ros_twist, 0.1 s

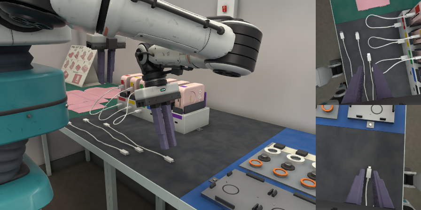R 381 -161 51, -2 -31 -95, -100 6 0, 19. L 401 177 188, 1 17 -98, 100 -7 0, 22. Base. Camera -84 -599 349, 67 69 -28, 72 -70 0

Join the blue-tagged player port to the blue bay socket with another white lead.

right_twist: {linear: {x: -0.004, y: 0.008, z: -0.072}, angular: {x: -0.07, y: 0.06, z: -0.10}}
right_gripper: {position: 0.019}
left_twist: {linear: {x: 0.000, y: 0.000, z: 0.000}, angular: {x: 0.00, y: 0.00, z: 0.00}}
left_gripper: {position: 0.022}
cmd_vel: {linear: {x: 0.000, y: 0.000}, angular: {z: 0.00}}
